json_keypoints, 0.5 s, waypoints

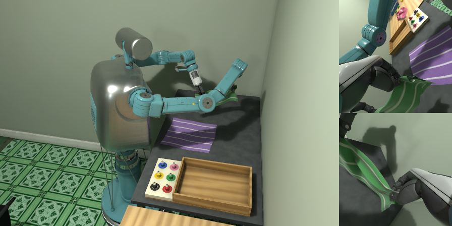R 657 -106 218, 17 -4 -99, 18 98 -1, 1, tips 16 43 123, 20 58 125, 4 60 124. L 470 -74 220, 33 -7 -94, 18 98 -1, 0, tips 16 -45 122, 21 -58 124, 5 -58 124. Base. Camera -190 -1298 1072, 29 76 -58, 93 -38 -4
{"right": {"points": [637.1, -102.0, 336.3, 655.3, -116.8, 218.2, 659.1, -96.0, 218.1], "thumb": [15.9, 43.0, 122.6], "index": [20.5, 57.8, 124.8], "middle": [3.9, 60.4, 124.3]}, "left": {"points": [430.5, -65.3, 332.4, 472.1, -63.8, 219.4, 468.6, -83.5, 219.6], "thumb": [15.8, -44.7, 121.9], "index": [21.1, -57.9, 124.4], "middle": [4.7, -58.3, 123.8]}, "base": [0.0, 0.0, 0.000]}

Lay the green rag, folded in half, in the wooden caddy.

{"right": {"points": [635.9, -103.4, 337.0, 654.4, -117.2, 218.9, 657.9, -97.6, 218.8], "thumb": [16.0, 48.1, 121.3], "index": [20.2, 52.3, 122.8], "middle": [4.0, 59.2, 123.5]}, "left": {"points": [429.2, -66.6, 332.9, 471.0, -64.7, 219.9, 467.5, -84.4, 220.1], "thumb": [16.6, -47.1, 120.4], "index": [21.0, -53.1, 122.4], "middle": [4.7, -57.5, 123.9]}, "base": [-53.2, -82.9, -0.256]}
